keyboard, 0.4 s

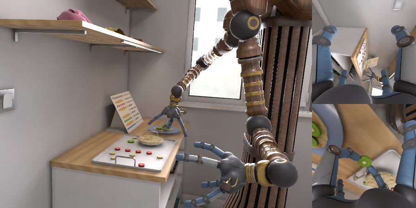R 100 450 1715, -19 98 5, -30 -1 -95, 39, tips 0 -29 163, 134 0 167, 0 29 162, -134 0 167. L 152 368 843, -83 25 49, -51 -68 -53, 195, tips 0 110 179, 110 0 179, 0 -110 179, -110 0 179. Base. Camera 512, 1 16 99, 100 -5 0

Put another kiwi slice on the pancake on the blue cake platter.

R> d6 f4 w55 k1 e16 l2 x2
